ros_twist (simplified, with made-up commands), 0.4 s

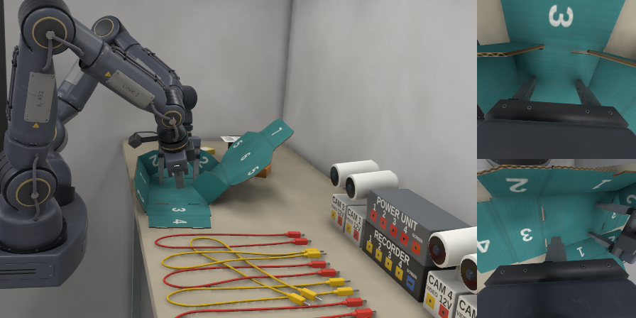R 401 -93 56, 20 42 -89, -1 90 43, 0. L 416 60 16, -1 -13 -99, 100 -7 0, 80. Base. Camera 234 -1405 466, 22 94 -25, 97 -21 7

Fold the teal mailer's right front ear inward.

right_twist: {linear: {x: -0.134, y: -0.213, z: -0.021}, angular: {x: 0.01, y: 0.40, z: -0.01}}
right_gripper: {position: 0.001}
left_twist: {linear: {x: 0.001, y: -0.001, z: 0.000}, angular: {x: 0.00, y: 0.00, z: 0.00}}
left_gripper: {position: 0.080}
cmd_vel: {linear: {x: 0.000, y: 0.000}, angular: {z: 0.000}}
